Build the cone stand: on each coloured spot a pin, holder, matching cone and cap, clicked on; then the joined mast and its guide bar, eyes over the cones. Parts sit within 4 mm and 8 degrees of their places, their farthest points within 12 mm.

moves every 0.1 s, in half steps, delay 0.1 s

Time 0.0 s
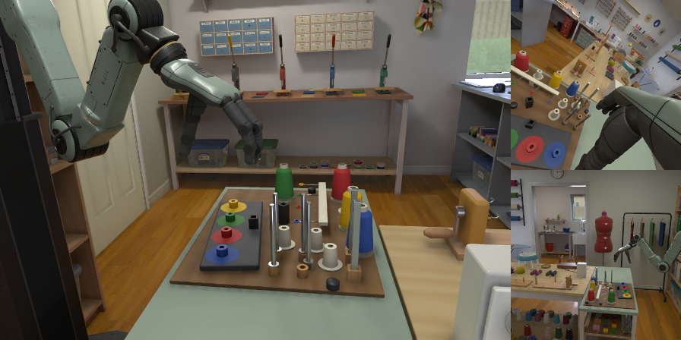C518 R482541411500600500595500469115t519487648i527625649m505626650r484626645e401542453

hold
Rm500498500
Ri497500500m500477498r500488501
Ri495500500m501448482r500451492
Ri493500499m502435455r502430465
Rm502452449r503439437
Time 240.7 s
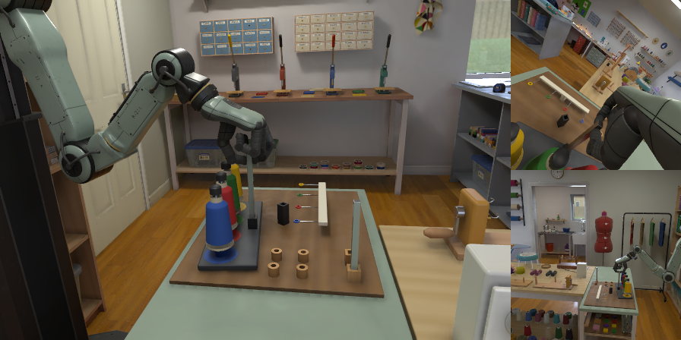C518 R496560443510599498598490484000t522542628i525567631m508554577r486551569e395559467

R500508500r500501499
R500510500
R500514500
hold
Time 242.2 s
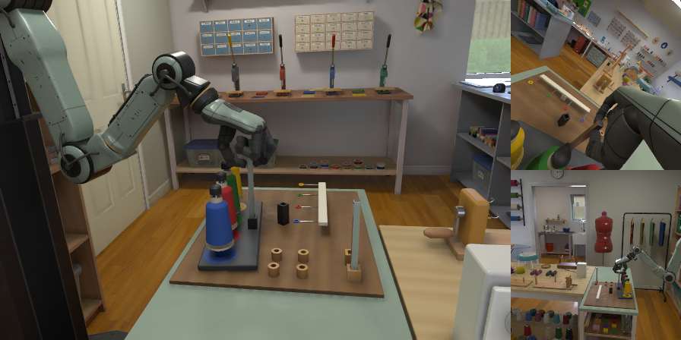C518 R496561443510599498598490484006t522538629i525572631m508554576r486552568e395559467

R500472500t500500499i499503500m500498509r500499506
R500466500t500503500i500500501m500500507r500499506
R500468500t500502500m500501505r500498505
R500476500i500499500r500498505
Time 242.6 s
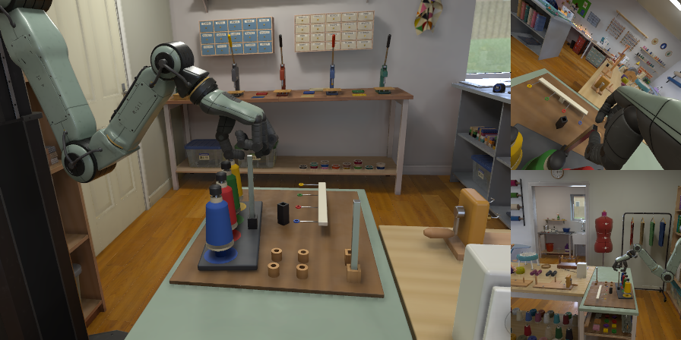C518 R496556443510599498598490484009t522536628i524576631m508552587r486550576e397558466

R502486499
Rm500500501
R500500500
hold
hold
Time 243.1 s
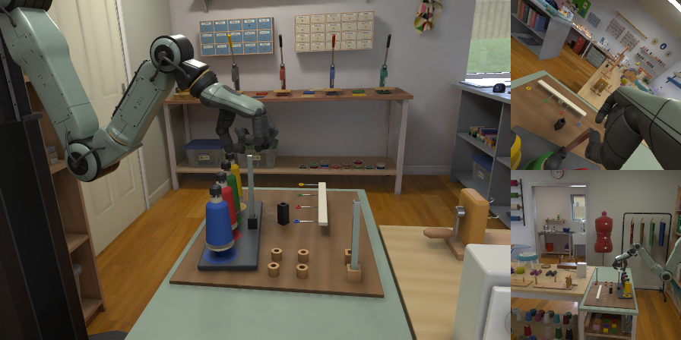C518 R496553443510599498598490484008t522537628i524576631m508552589r486548580e400557465

R500500500501498504500t500502500i500496500
R501500502501498509500t500504500i500495500
R501502502501500509500i500495500
R501502502501502509500i501495500
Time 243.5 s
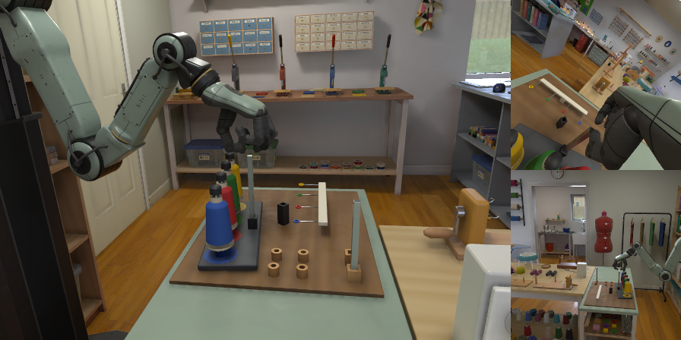C518 R496553444506600499599494485004t522540629i524572631m508552589r486548580e402557464

R500502500502500506500t500502500i501495500
R500500500501500504500t500502500i501495500
Rt500503500i500495500
Rt500504500i500495500
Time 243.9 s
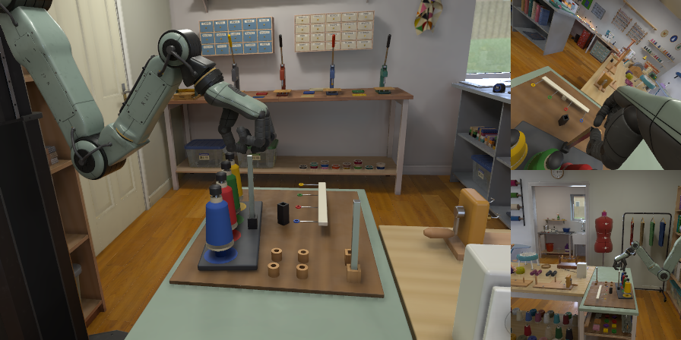C518 R495553444502600499599498485000t522542629i525566631m508552589r486548580e404556464

Rt500504500
Rt500504500
Rt500504500
Rt500505500
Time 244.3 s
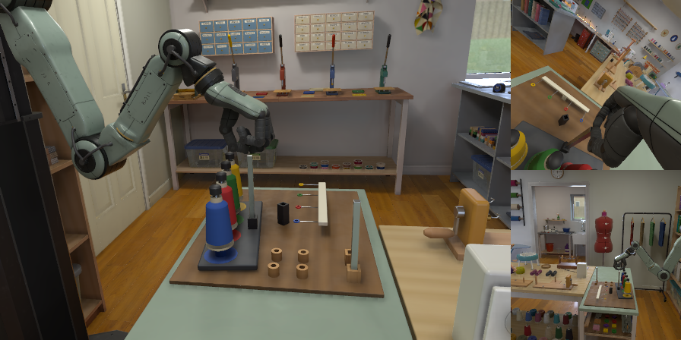C518 R495553444501600499599498485000t522546629i525563631m508552589r486548580e405555464

R500502500t501503498i501496498m500500499r500500499
R500508500t501501498i501497498m500500496r500500496
R500514500t501501498
R500518500t500502499m500500496r500500496
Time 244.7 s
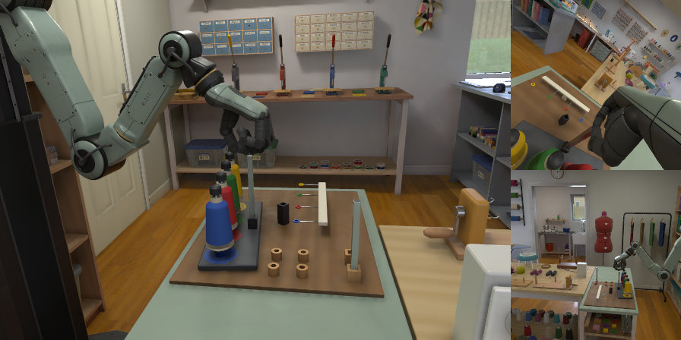C518 R495555444501600499599498485000t522547628i525562631m508552587r486548577e404556464

R499520498m500500497r500501497
R499526498t500505499i500496499
R499528498t501510495i501491495m500500498r500501498
R499528498t503516492i503486492m500500497r500501497
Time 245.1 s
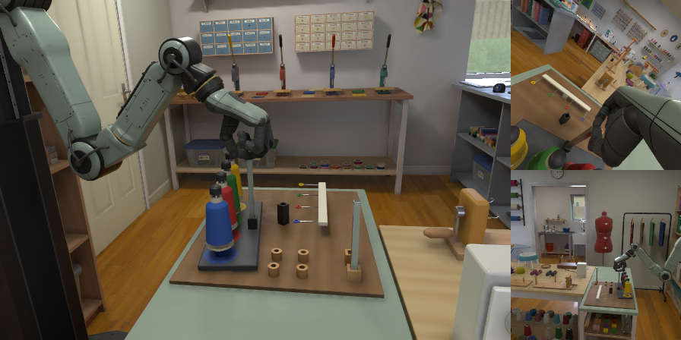C518 R495558444502600499599498485000t522547628i525562630m508553583r486549574e402556465

R499526498m500500496r500501497
R500526500t503515492r500501497
R498532501m500500496r500501497
R499536498r500501497
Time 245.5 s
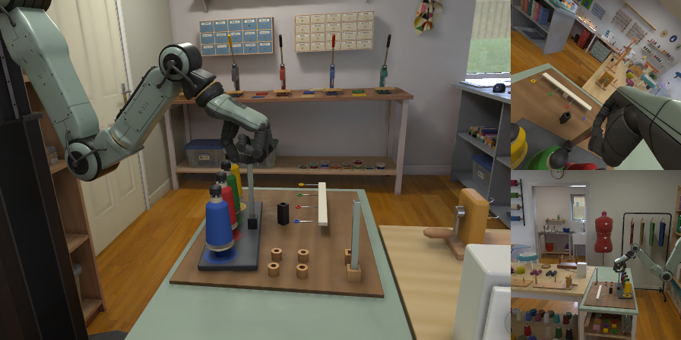C518 R496560443503600499599497485000t522548627i526561629m508553579r486550570e400557465

R499540498m500501497
hold
Rm500501499
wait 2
R498522501t502512495i502490495m500500501r500500501
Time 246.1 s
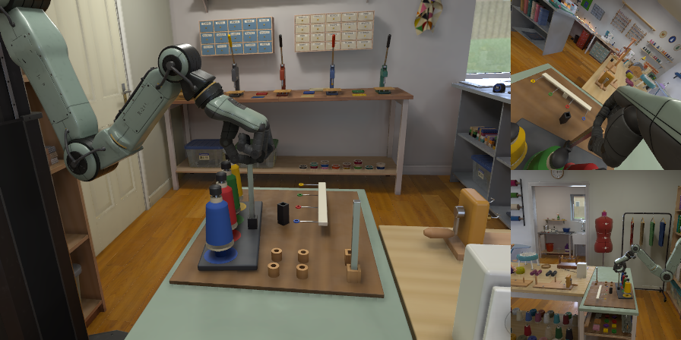C518 R496560443503600499599497485000t522548626i526561628m508554576r486551568e400557465

R500504500501502504500t501500500i500502499m500498504r500498505
R511488505501510502500t501489500i498514502m500500507r500499506
R518476512499520498500t500483503i497520502m500499508r500497509
R522486519499530498500t500484503i498518502r500499508
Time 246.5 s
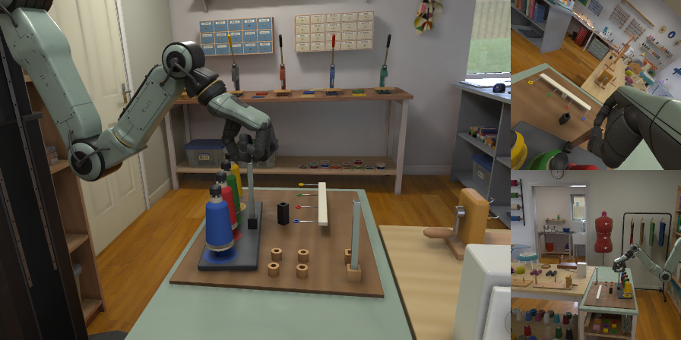C518 R497558444502600500598498479000t523543627i525569629m508553581r486550573e402557465

R528506520499536498500m499500507
R531518520499538498500t500497499
R532522519499538498500t500499499
R532524519499538498500m500500501
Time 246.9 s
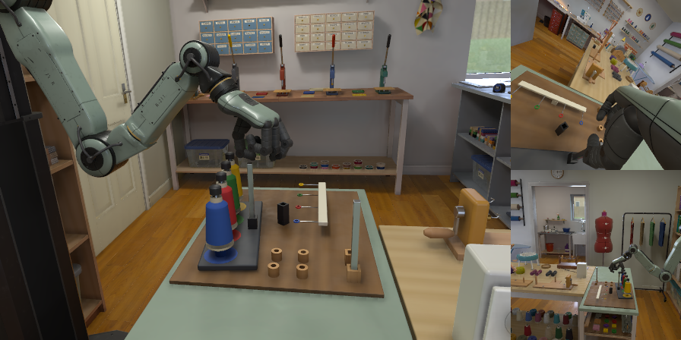C518 R503560448503600499589497454018t522531629i523583630m508553589r486549580e405556469

R531528520498538497500
R532542522496538498500
R529560521497536499500
R525574515499528498500
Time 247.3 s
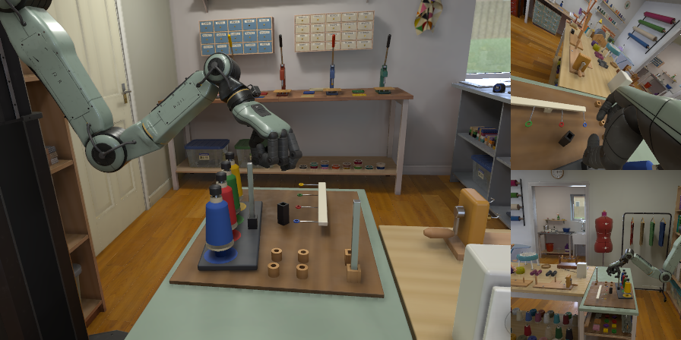C518 R510568453503600496571495430018t522531628i523583630m508553589r486549580e409555474

R517580510499520498500
R509568506499510498500
R502548503502504499500
R498528501
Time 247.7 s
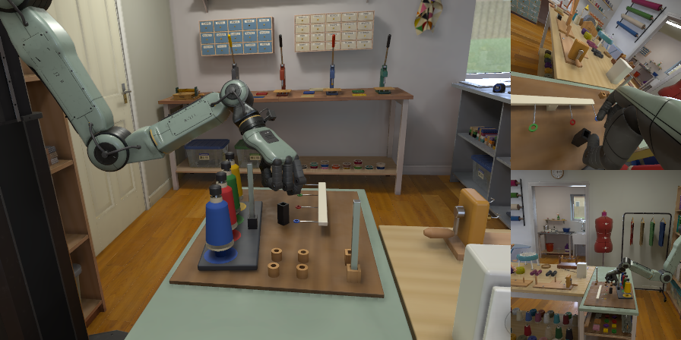C518 R513583455503600495562495422018t522530628i523583630m508553589r486549580e408555476

R500514500
R500506500
hold
hold
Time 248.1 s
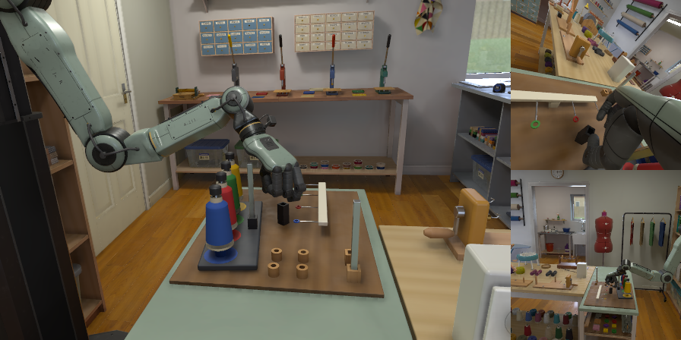C518 R513586455503600496561495421018t522530628i523583630m508553589r486549580e407555476

hold
R502514499497502499500
R503528498
R502534499500502500500
R500534500
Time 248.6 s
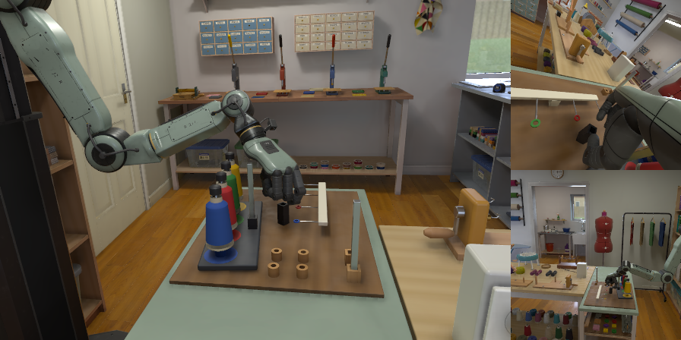C518 R513589455503600495561494421018t522530628i523583630m508553589r486549580e406555477

R500524500
R500512500
R500504500
hold
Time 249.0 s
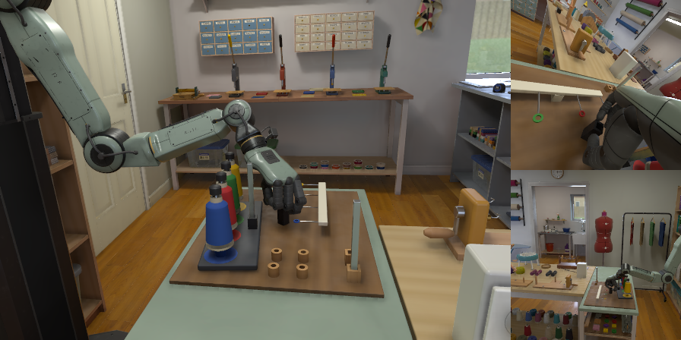C518 R513594455503600496560495420018t522530628i523583630m508553589r486549580e406556476

hold
Rt500503500i500497500
Rt500505500i500495500
hold
Ri500495500
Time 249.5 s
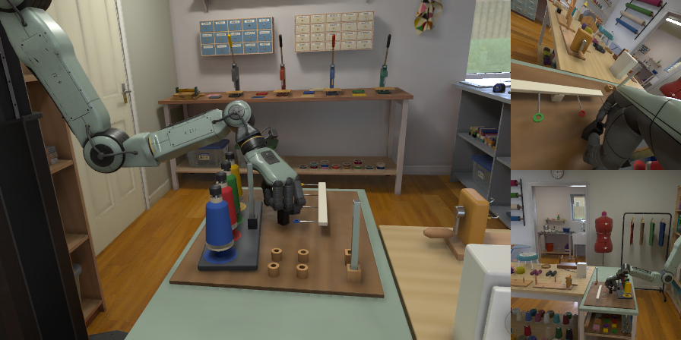C518 R513595455503600496560495420013t522534629i523579630m508553589r486549580e406556476

Ri501495500
Rt500501500i501495500
Rt500502500i501495500
Rt500503500i500495500
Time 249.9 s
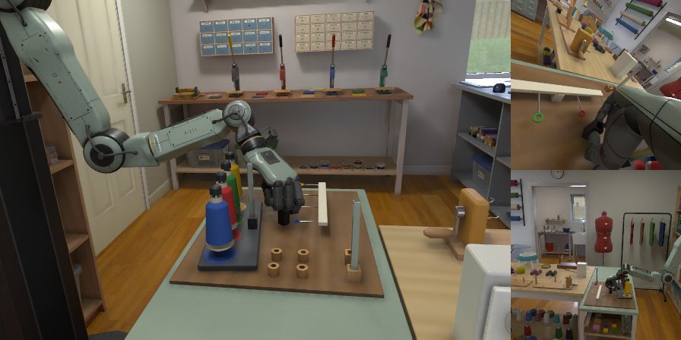C518 R513595455503600496560495420008t522536629i524574630m508553589r486549580e406556476

Rt500500499i500499499
Rt500502498i500498498m500500498r500500498
Rt501505497i501495497m500500496r500500496
hold
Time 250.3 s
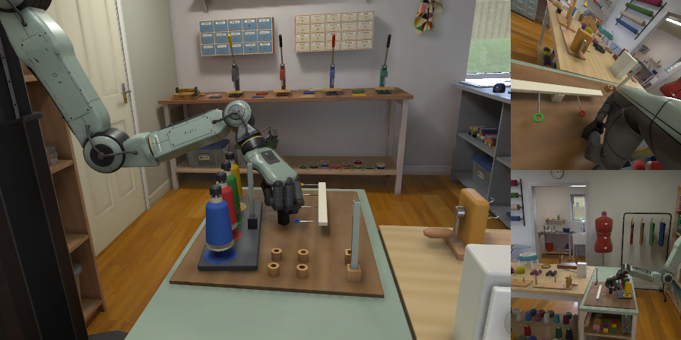C518 R513595455503600496560495420007t522536628i524573630m508553588r486549579e406556476

Rt500506499i501494498m500500496r500500496
Rm500500496r500500497
Ri501493498r500500497
Ri501493497m500500496r500501497
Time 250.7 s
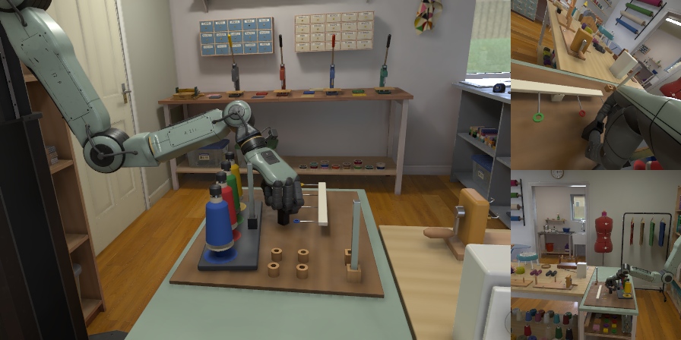C518 R513595455503600496560495420006t522537628i524573630m508553583r486549574e406556476

hold
R500492500t501506498m500500496r500501497
R500474500
R497448499500496500500m500501497r500501497
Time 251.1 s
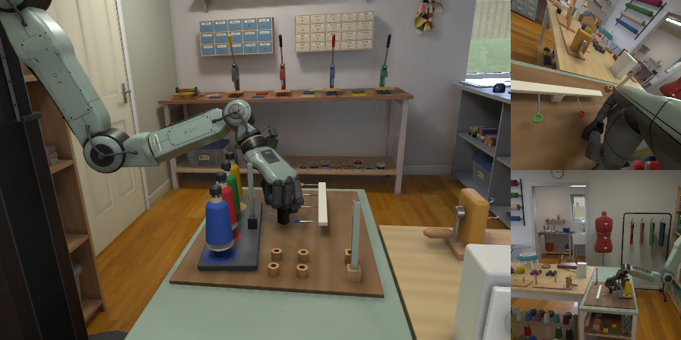C518 R513593455503600496560495420006t522537628i524572631m508553579r486550571e406556476

R492422496500492500500
R487406492500484500500
R481400486500474500500m500501499r500501499
R478406481500466500500
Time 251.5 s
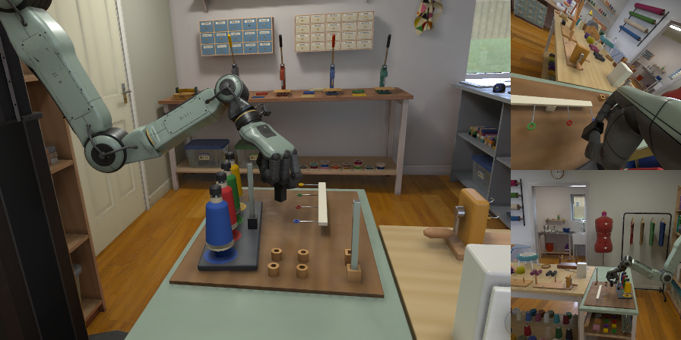C518 R511576454504600496567494426007t522537628i524572631m508554577r486551568e407555476

R475420481501464502500
R475434481501462502500
R475442481500462500500
R472446480500462500500
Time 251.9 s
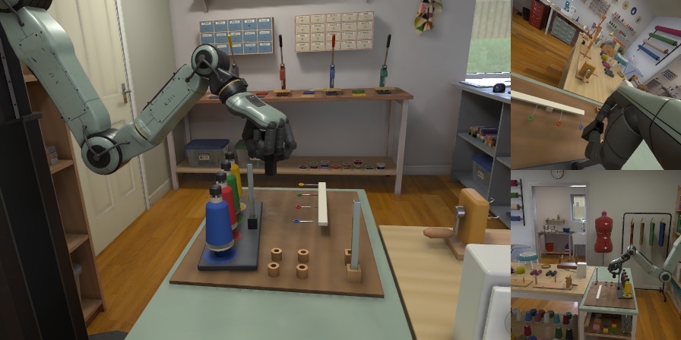C518 R506559450505600497585494448007t522537628i524572631m508555576r486552568e407555472

R472448480501462502500
R475452481501464502500
R479456483500468500500
R483468485500474500500
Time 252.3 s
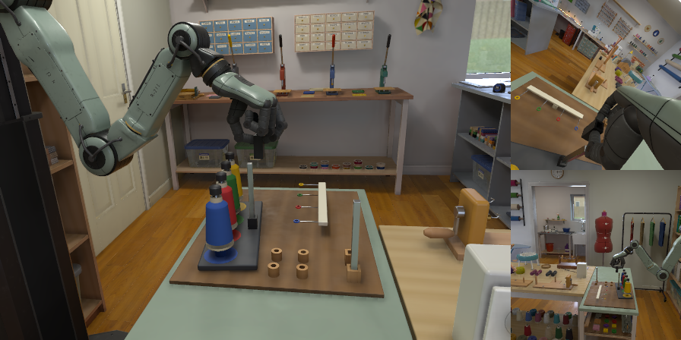C518 R500548445506600498596494474007t522537628i524572631m508555576r486552568e409554466

R486488490501480502500
R491500494501488502500
R498504497
R500506500
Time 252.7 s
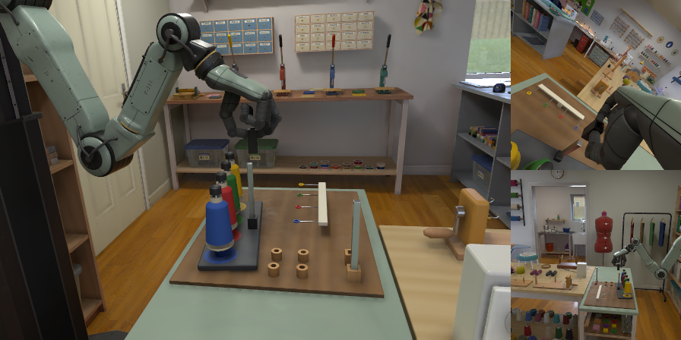C518 R498545443506600499599494487007t522537628i524572631m508555576r486552568e410553462

hold
hold
hold
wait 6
R494508499
